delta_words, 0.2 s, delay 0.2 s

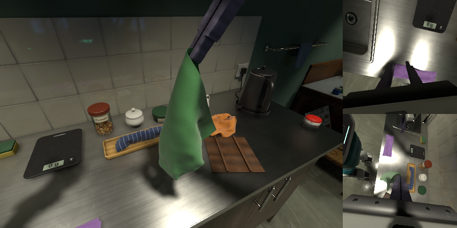R 44 60 292, -48 88 5, -35 -25 90, 2. L -430 319 137, 0 100 -1, 71 1 71, 42. Base. Head -25 33. Camera 1372, 0 55 84, 100 0 0

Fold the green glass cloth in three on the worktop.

R right 0 open 2 B500500500
